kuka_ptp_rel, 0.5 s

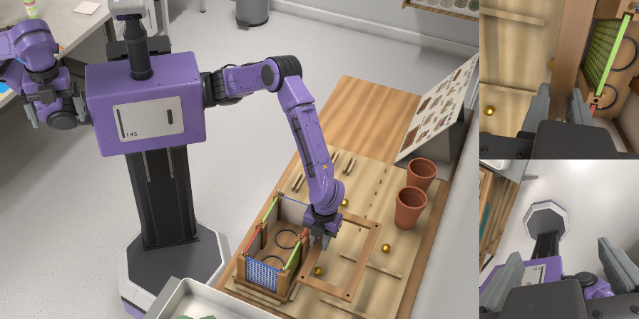R joints 170 28 50 75 41 -159 107, 374 -200 600, 0 0 -100, 0 -100 0, 94. L joints 138 23 -3 81 0 -64 -29, 558 410 178, 1 0 -100, -62 -79 -1, 26. Torso joints 760. Base. Camera 1416 24 1454, -69 13 -72, 20 98 -1

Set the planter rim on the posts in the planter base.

R: PTP_REL {A1 -0.05, A2 -0.06, A3 0.02, A4 -0.06, A5 -0.01, A6 0.01, A7 -0.01}
L: PTP_REL {A1 18.40, A2 -8.93, A3 2.35, A4 25.88, A5 0.81, A6 6.96, A7 7.80}
L: GRIP(0.4)
